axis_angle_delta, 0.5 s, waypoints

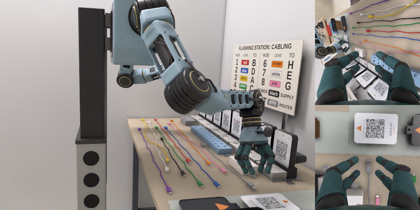R 404 -335 68, 1 -34 -94, -100 -3 0, 37, tips 19 -27 131, 19 26 131, -19 26 131, -19 -26 131. L 328 113 214, 0 -71 -71, 0 71 -71, 37, tips 19 27 131, 19 -26 131, -19 -26 131, -19 26 131. Base. Camera -70 -1040 407, 20 96 -18, 98 -20 3

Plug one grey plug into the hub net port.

right position: 0.1 0.2 -0.5; rotation: -0.61 -0.79 -0.09 0.3; gripper: 3.8; thumb: 0.0 -0.1 0.1; index: 0.0 0.2 0.0; middle: 0.0 0.2 0.0; ring: 0.0 -0.2 0.0
left position: 0.0 0.0 0.0; rotation: -0.23 -0.04 -0.97 0.6; gripper: 3.9; thumb: 0.0 0.0 0.0; index: 0.0 -0.2 0.0; middle: 0.0 -0.2 0.0; ring: 0.0 0.2 0.0
base: 0.1 0.0 0.0
